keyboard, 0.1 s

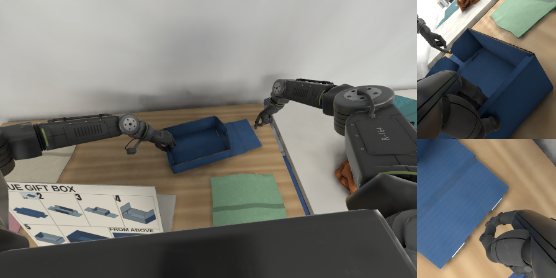R 261 599 435, 7 73 -68, -33 66 68, 0, tips 28 66 79, 24 93 102, 4 34 54, -8 32 50, -18 31 46. L -172 585 321, 1 100 1, -99 1 -15, 3, tips 15 -32 104, 18 -49 105, 4 -47 105, -10 -45 102, -22 -44 91. Base. Head -6 57. Camera 648, 0 84 54, 100 0 0

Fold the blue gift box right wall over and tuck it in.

R> a1 w1 L> x3
